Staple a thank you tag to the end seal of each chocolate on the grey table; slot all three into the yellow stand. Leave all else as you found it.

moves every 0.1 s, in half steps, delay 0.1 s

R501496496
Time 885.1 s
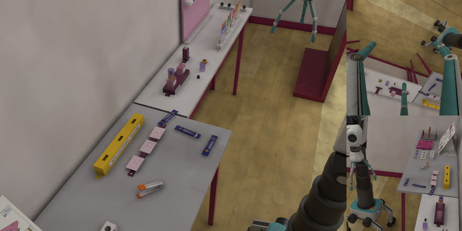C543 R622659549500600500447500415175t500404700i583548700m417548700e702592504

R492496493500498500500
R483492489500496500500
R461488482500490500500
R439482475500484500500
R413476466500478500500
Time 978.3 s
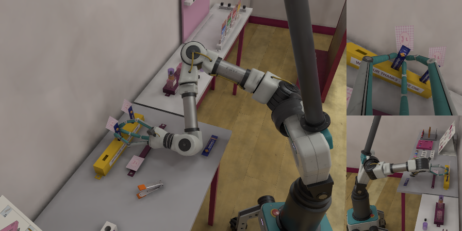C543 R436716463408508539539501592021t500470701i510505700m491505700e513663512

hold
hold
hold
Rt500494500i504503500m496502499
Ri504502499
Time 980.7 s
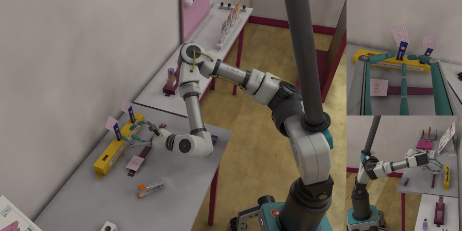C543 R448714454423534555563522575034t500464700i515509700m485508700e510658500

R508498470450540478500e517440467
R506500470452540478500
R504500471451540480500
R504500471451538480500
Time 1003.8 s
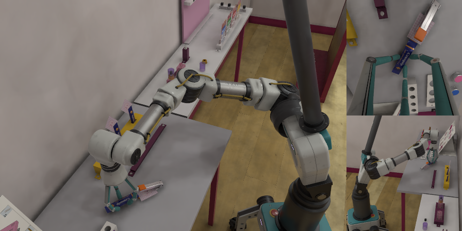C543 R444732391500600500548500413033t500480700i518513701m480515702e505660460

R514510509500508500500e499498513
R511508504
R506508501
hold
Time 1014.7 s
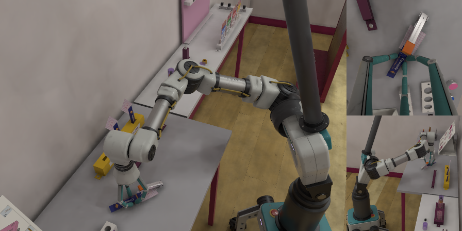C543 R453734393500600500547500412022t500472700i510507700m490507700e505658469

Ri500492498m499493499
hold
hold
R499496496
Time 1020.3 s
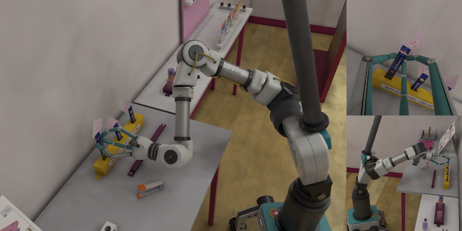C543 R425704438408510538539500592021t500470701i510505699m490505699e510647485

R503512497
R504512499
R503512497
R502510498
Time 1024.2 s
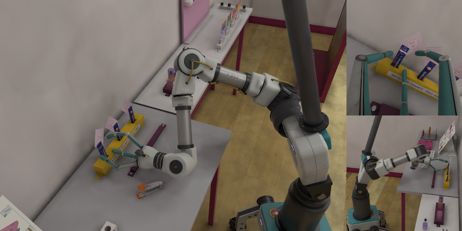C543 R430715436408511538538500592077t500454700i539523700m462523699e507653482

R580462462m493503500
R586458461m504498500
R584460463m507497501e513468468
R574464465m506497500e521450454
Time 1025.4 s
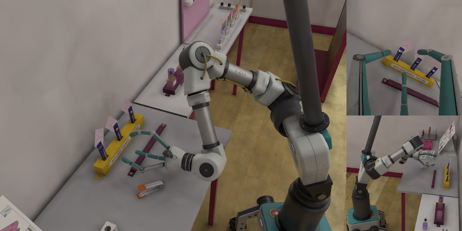C543 R453704426408511538538500592087t500450700i543525699m456525699e513640471

hold
hold
hold
hold
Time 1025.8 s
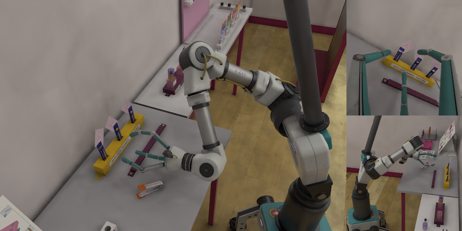C543 R453704426408511538538500592087t500450700i543525699m456525699e513640471

hold
hold
hold
hold
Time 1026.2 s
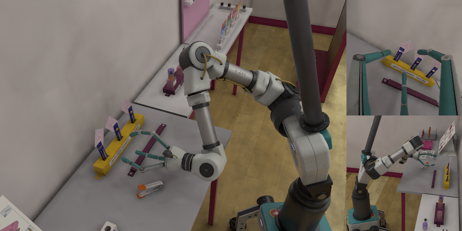C543 R453704426408511538538500592087t500450700i543525699m456525699e513640471

done
